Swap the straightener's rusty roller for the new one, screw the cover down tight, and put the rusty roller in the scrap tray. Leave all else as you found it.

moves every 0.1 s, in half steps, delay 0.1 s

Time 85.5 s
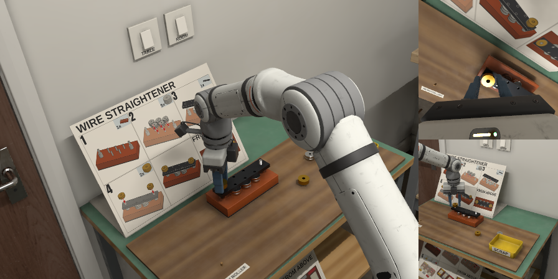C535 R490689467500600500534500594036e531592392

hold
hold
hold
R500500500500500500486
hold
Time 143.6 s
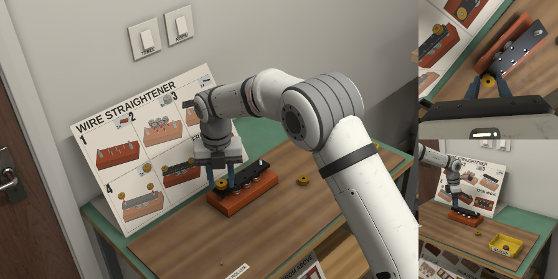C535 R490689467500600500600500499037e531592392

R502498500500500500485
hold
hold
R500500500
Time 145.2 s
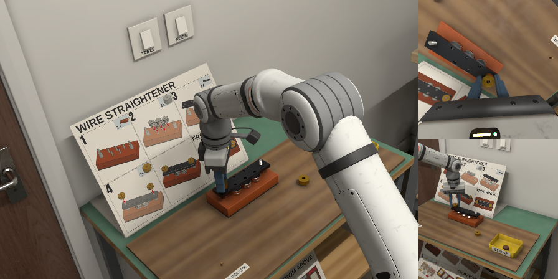C535 R490689466501600500473500404028e531592392

R498500502500610500500
R498500502500610502500
R498500502500610502500
R498500504500610502500
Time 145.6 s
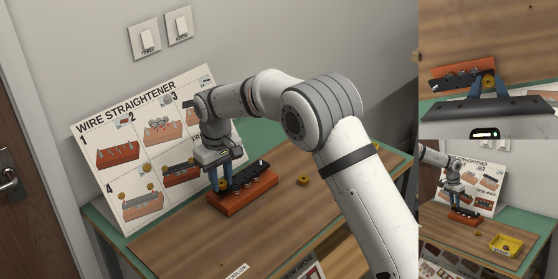C535 R490689466501600499412500452028e531592392

R500500504500610502500
R500500504500610500500
R500500504500610500500
R500500504500610502500
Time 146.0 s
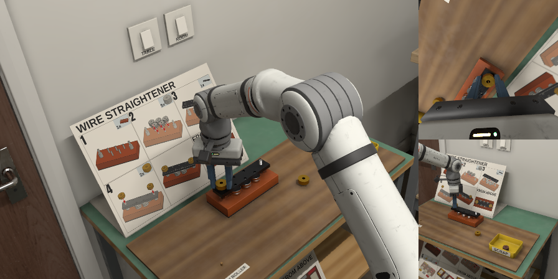C535 R490689466500600499405501530028e531592393

R500500504502610500500
R500500504500610500500
R502500504500610500500
R502500502500610500500
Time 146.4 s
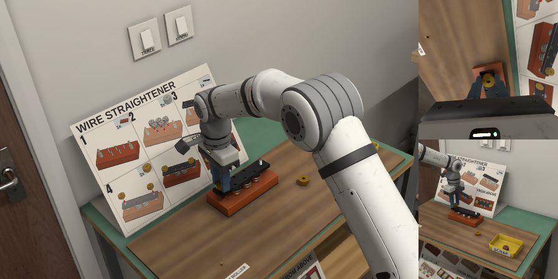C535 R490689466500600499456501590028e531592393

R502500502500610500500
R502500502500610500500
R502500502500604500510
R502500502500566500509
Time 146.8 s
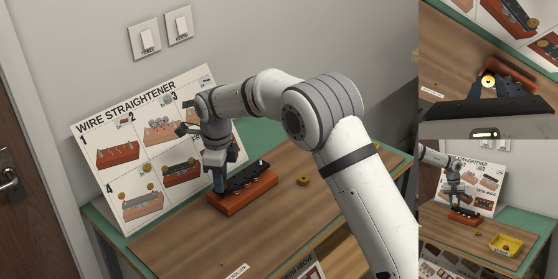C535 R490689467499600500534500594028e531592392

R502500500500524500500
R500500500
R500500500500492500500
R500500500500456500500
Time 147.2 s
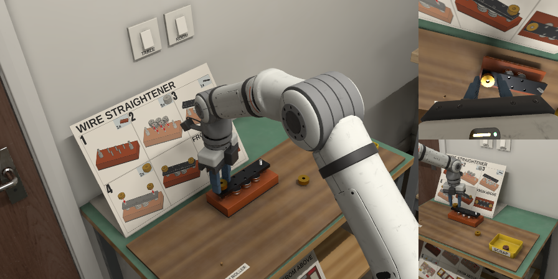C535 R490689467499600500551500586037e531592392

R500500500500414500500
R500498500502394500500
R500498500502390500500
R500500498500390500500
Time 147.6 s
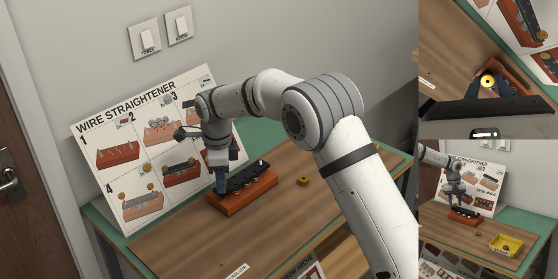C535 R490689467499600500493500600037e531592392

R500500498500390498500
R500500500500390500500
R500498500500390500500
R502500500500390500500
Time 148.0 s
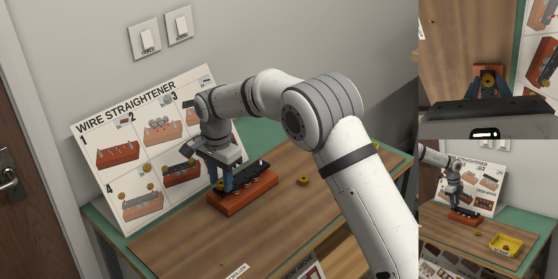C535 R490689467499600499423500564037e531592392

R500500500500390500500
R500500500500390500500
R500500500502390500500
R502500500502390498500
